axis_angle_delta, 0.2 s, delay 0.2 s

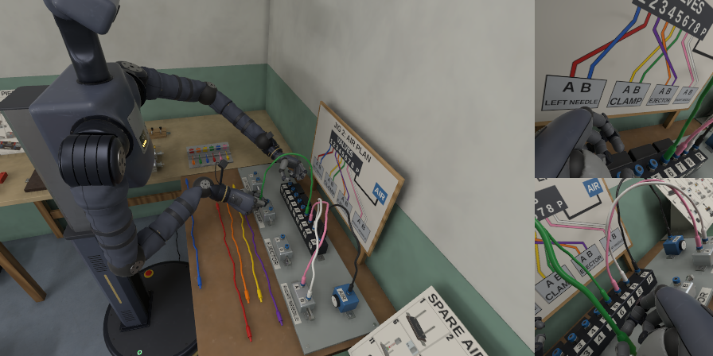R 479 -21 128, 76 43 -48, 49 -87 0, 1, tips 17 35 106, 19 56 108, 7 45 63, -10 43 56, -22 42 51. L 621 49 128, -8 -85 -52, -99 13 -7, 11, tips 18 -29 106, 18 -65 108, 6 -43 74, -9 -40 66, -21 -39 59. Base. Camera 304 -762 843, 19 75 -63, 98 -21 4

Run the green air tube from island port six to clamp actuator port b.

right position: 3.8 0.7 -1.1; rotation: -0.60 -0.34 -0.73 0.1; gripper: 0.0; thumb: 0.0 1.0 -0.5; index: 0.2 -1.0 -0.6; middle: 0.0 0.0 0.0; ring: 0.0 0.0 0.0; little: 0.1 0.0 0.0
left position: -1.7 7.8 1.3; rotation: -0.40 0.21 -0.89 0.3; gripper: 1.1; thumb: 0.0 -0.1 0.0; index: 0.0 0.0 0.0; middle: 0.0 0.0 0.0; ring: 0.0 0.0 0.0; little: 0.0 0.0 0.0
base: 0.0 0.0 0.0
